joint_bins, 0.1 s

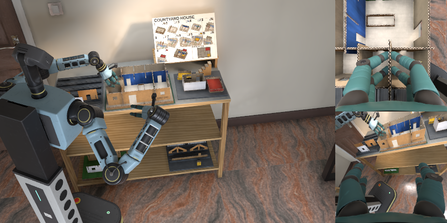R joints -44 36 81 127 -58 94 -116, 283 -396 270, 57 62 -54, 55 -78 -32, 112, tips 19 -66 131, 19 66 131, -19 66 131, -19 -66 131. L joints 80 15 -83 67 -98 64 -101, 608 -17 119, 25 -36 -90, -87 -49 -4, 0, tips 19 4 130, 19 -9 130, -19 -8 130, -19 6 130. Torso joints 675. Base. Camera -777 -1012 1307, 69 32 -65, 39 -92 -4

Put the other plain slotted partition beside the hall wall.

128 128 128 128 128 128 128 255 128 128 128 128 128 128 128 128 128 128 128 128 127 128 128 128 128 127 128 0 128 128 128 128 128 128 128 128 128 128 128 128 128 128 128 128
